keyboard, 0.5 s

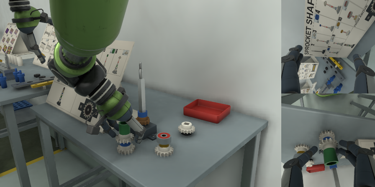R -51 301 570, 17 88 45, -85 -11 52, 54, tips 0 -36 146, 12 37 147, -12 34 146. L -322 87 880, 34 72 60, -35 69 -63, 126, tips 0 75 145, 12 -74 147, -12 -74 147. Base. Camera 350, -1 32 95, 100 4 0

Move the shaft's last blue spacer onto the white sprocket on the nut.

R> r23 s1 thumb 0 1 0 index 0 -2 0 middle 0 -1 1
